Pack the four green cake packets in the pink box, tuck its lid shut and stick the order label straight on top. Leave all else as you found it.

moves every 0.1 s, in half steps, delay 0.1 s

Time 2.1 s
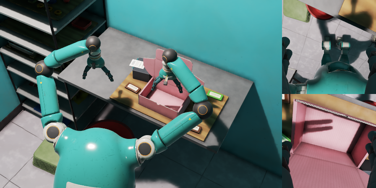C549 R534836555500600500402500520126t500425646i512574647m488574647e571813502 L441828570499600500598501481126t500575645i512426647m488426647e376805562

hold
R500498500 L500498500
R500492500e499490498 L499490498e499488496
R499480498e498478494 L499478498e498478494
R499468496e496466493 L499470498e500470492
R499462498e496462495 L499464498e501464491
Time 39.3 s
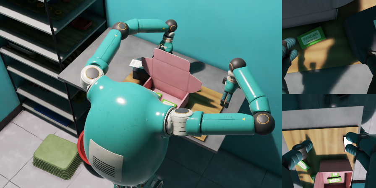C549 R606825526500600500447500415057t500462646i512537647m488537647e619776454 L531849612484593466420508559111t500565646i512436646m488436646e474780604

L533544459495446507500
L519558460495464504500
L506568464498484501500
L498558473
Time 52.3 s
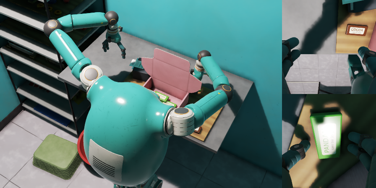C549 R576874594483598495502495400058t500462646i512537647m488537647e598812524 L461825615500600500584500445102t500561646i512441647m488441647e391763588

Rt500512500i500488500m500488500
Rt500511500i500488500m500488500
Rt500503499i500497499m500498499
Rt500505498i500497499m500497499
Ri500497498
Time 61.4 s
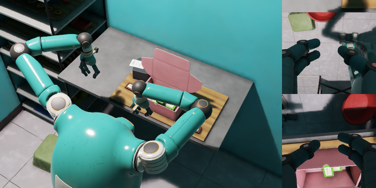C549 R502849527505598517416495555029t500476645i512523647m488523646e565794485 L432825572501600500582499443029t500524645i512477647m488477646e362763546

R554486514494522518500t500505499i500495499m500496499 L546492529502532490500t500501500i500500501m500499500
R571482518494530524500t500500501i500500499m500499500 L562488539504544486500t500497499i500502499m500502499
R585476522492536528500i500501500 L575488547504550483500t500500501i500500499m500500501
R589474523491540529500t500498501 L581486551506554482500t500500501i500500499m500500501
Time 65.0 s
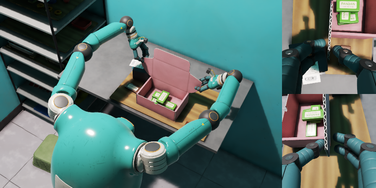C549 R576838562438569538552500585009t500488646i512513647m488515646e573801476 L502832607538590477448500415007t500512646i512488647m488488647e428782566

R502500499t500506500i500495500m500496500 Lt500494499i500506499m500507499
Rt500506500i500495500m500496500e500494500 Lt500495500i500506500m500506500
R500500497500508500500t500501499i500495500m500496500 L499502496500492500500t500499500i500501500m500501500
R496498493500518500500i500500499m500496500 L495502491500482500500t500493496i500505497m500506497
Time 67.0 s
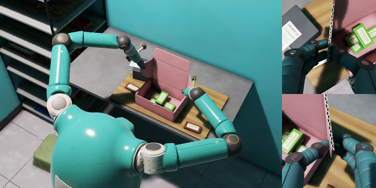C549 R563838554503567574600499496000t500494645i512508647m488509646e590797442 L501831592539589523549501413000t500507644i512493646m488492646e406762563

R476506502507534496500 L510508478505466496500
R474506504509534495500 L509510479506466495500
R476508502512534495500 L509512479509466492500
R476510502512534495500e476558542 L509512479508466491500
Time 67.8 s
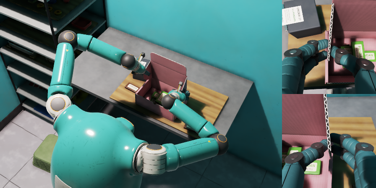C549 R553841553543551574587500450000t500494645i512508647m488509646e580820457 L503835582533579552584500446000t500507644i512493646m488492646e416759562

R482524494525522489500e455584510 L500528479521480482500
R485528492528516486500e459580493 L496532480526486481500
R488532492529508485500e461582473 L493536482528490481500
R492532491530504482500e458586457 L493536482531496481500
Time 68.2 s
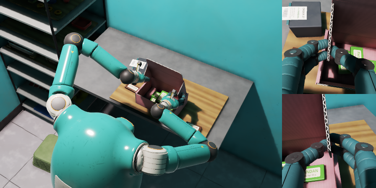C549 R550846551555531578581505441000t500494645i512507646m488509646e571838455 L502840578537563569590496456000t500507644i512493646m488493646e422765563

R496534490530502479500e453588446 L493538485532502483500
R498534491527498479500e451584437 L492536488531504484500e533552508
R501530492521496482500e453568440 L495530491525504489500e541530499
R502524493515496484500e457552450 L498526491519504491500e579476472
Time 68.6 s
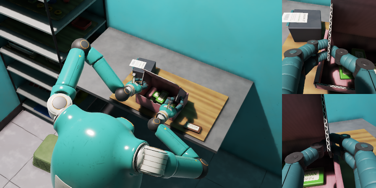C549 R549852549556507583583506444000t500494645i512507646m488509646e562855442 L500847574544543579588495453000t500507644i512493646m488493646e429774565

R503518497506498489500e468534469 L499514498515504495500e581452462
R503508497502500496500 L500504503e543472476
hold
R501506502
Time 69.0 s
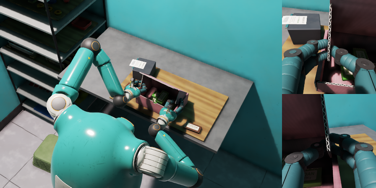C549 R549853549555501584584504445000t500493645i512507646m488509646e558859438 L499848574547537580587496451000t500507644i512493646m488493646e439768560

hold
Lt500485493i500512495m500514494
Lt500493497i500505498m500506497
Lt500501500i500499500m500499500
Lt500502500i500498500m500498500
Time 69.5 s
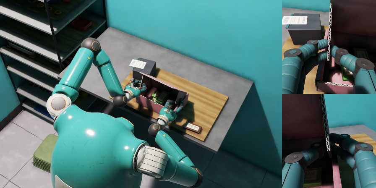C549 R549853549555501584583504445000t500493645i512507646m488509646e558859438 L499848574547537580587496451000t500508645i512491646m488492647e439768560

Lt500503500i500498500m500498500
Lt500504500i500497500m500497500
Lt500505500i500495500m500495500
Lt500504500i500495500m500495499
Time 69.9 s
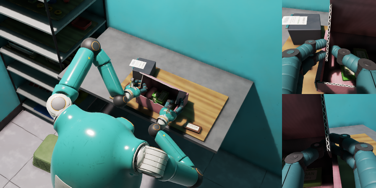C549 R549853549555501584583504445000t500493645i512507646m488509646e558859438 L500848574547537580587497451008t500512645i512487646m488487647e439768559

Lt500503500
Li500499500
Lt500504501i500498500m500498500
L492496491t500504501i500498500m500497500
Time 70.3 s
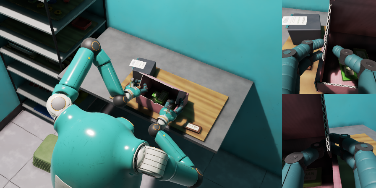C549 R549853549555501584584504445000t500493645i512507646m488509646e558859438 L500848574547537580587497451015t500516645i512484646m488483646e439768559

L482490479i500498500m500498500
L471482470500498500500t500507500i500494500m500495500
L459478464499498498500t500506500i500494500
L443476489493494498500
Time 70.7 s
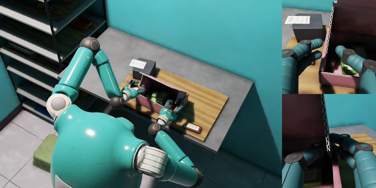C549 R549853549555501584584504445000t500493645i512507646m488509646e558859438 L493845568546537581587496452027t500523646i512479646m488478646e437766560

L429476525489488496500e423464511
L427474547485484495500t500509500i500491500m500491500e402456506
L435472551481482493500t500510500i500490500m500490500e391456499
L466466543478478493500
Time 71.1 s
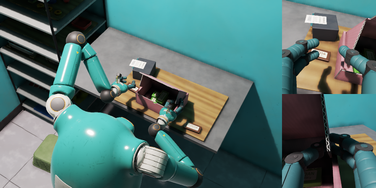C549 R549853549555501584584504445000t500493645i512507646m488509646e558859438 L478839576539544581592487463042t500530646i512471647m488471646e417757561

L499460530475476493500
Ri500483491m500487494 L522454523475476493500
L528452520477476491500
L528452520477476491500e496464480
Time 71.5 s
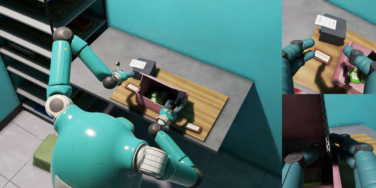C549 R549853549555501584584504445000t500493645i512507646m488509646e558859438 L480830582527557578596476483049t500534646i512467647m488467646e410749557

L527454519475476493500e501468480
L527454519475476493500e506474482
L528452520475476490500
L528454520475476490500
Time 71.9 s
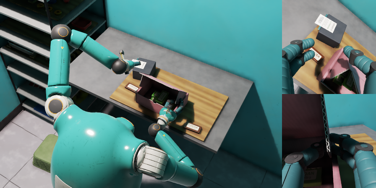C549 R549853549555501584583504445000t500493645i512507646m488509646e557859438 L486819586518569570595469506049t500534646i512467647m488467646e410743553

L527458519475476493500t500502500i500498500m500498500
L532458515475476493500t500504500i500496500m500496500
L533464508475476493500i500496500
L540476494477476491500
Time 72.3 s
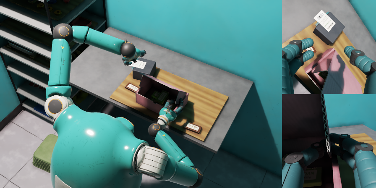C549 R549853549555501583583504445000t500493645i512507646m488509646e557859438 L493810589511581558589467530055t500537646i512464647m488464646e415741552

L548486482477476491500
L553494473475476493500e554502493
L555500466474476491500e556504491
L558500463477478491500
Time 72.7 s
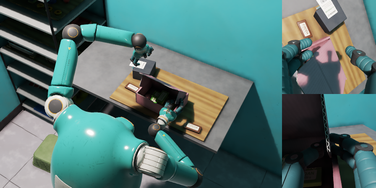C549 R549853549555501583583504445000t500493645i512507646m488509646e557859438 L504809583507590543579469552057t500538646i512463646m488464646e427742551

L558502463477478491500
L558502463477476491500
L558502463477476491500
L556502464477476491500
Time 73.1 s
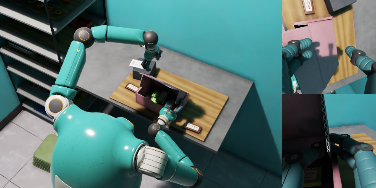C549 R549853549555501583583504445000t500493645i512507646m488509646e557859438 L517809574506596528566475571057t500538646i512463646m488464646e439746549

L553502467477478491500
L543502473481482493500
L530502479488488495500
L513506484495494497500
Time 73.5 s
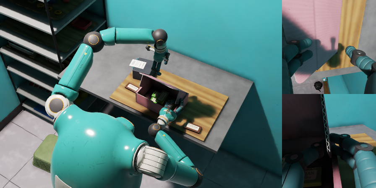C549 R549853549555501583583504445000t500493645i512507646m488509646e557859438 L526810567508599515554483582057t500538646i512463646m488464646e447750547

L498508486500498497500
L487514482505500496500
L483522478505500496500
L483528475505500496500
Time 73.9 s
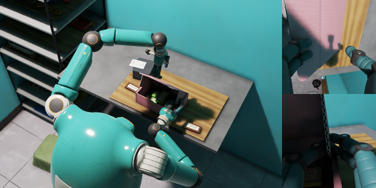C549 R549853549555501583583504445000t500493645i512507646m488509646e557859438 L524813563511598517553480582057t500538646i512463646m488464646e444748548

L486532478507500496500
L487534482510500494500
L488536484512500492500e487486498
L491540487513500491500
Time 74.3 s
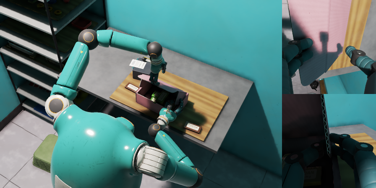C549 R549854549555501583583504445000t500493645i512507646m488509646e557859438 L522819559516596524552471580055t500538646i512465646m488465646e440746548

Rt500513494i500485492m500490496 L493546492513500491500i500497501m500498501
Rt500511495i500486493m500492497 L500546500509500495500
L505546509
L509544516498500501500
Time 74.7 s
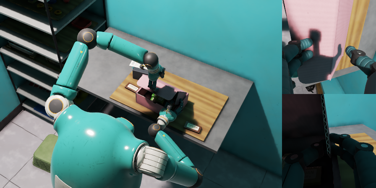C549 R549854549555501583583504445000t500493646i512507646m488509646e558860438 L521828558519594530551465578057t500538646i512464647m488463647e441747549

L513540521497500503500t500498500i500500501m500501501
L515540524491500508500t500497500i500502500m500502500
L515536527482500513500t500493499i500506499m500506499
L515532527478500514500t500488497i500510498m500510498
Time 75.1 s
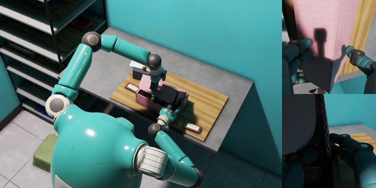C549 R549854549555501583583504445000t500493646i512507646m488509646e558860438 L524835562514597521553475581052t500534646i512465646m488465646e445755551

L514524522481500511500t500501500i500502500m500502500
L509516516488500508500t500504501
Rt500512494m500491496 Lt500506501i500498501
Lm500500501
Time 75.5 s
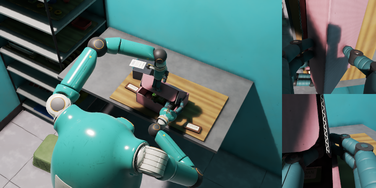C549 R549854549555501583583504445000t500493646i512507646m488509646e558860438 L526838565507599511554486583051t500534645i512466646m488466646e449761552

L501504502500500500500t500501500
hold
Lm500502500
Rt500511495i500487494m500492497
Rt500505498i500494498m500496499 Lm500503500
R500500500t500499500i500501500m500501500e489508494 Li500502500
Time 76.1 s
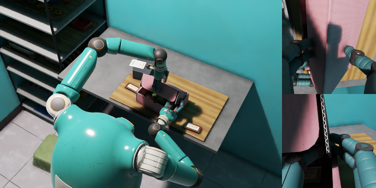C549 R549854549555501583583504445000t500493646i512507646m488509646e558860438 L526839565507599511554487583052t500535645i512466647m488465647e449761552

R500496500t500498500i500502500m500502500e485512492 Lm500503500
R500492500t500497500i500503500m500503500e486510493
R494494490t500497500i500504500m500504500e481516484 Lm500503499
R483498475t500492500i500507500m500507500e470526471
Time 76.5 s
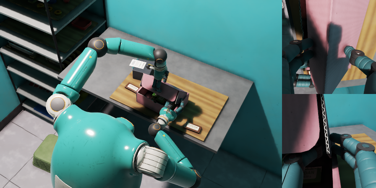C549 R549852549555501583583504445003t500490646i512510646m488511647e554862436 L526839564507599511554487583052t500535645i512466647m488466647e449761552

R473498457m500505500e454534456 Lt500499500m500503500
R464496444i500505500e440540443
R461498436e435536434 Lt500498500
R462498432 Lt500499500
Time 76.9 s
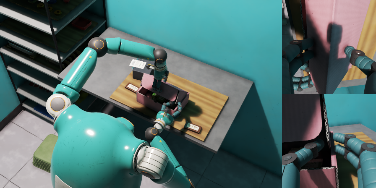C549 R542852538555502584583504445016t500482646i512516646m488517647e542870424 L526839565508599511554487583052t500536645i512466647m488466647e449761552

R490494430502502499500 L498508501506500498500t500494499i500505499m500505499
R524498427e496494413 L496518495513500491500
R555498429e488490397 L493524492521500487500
R574496433e481486395 L491532489527502485500
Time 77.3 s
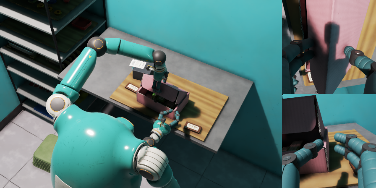C549 R542851522555501583583504445017t500482646i512517647m488517647e539870405 L525841564512598518553478582049t500534645i512468646m488468646e447758552

R578498440e476484405 L491534489525502483500
R576496447e470484420 L492528491519502486500
R561498458e470488441 L496518495512502492500
R542498469e473492463
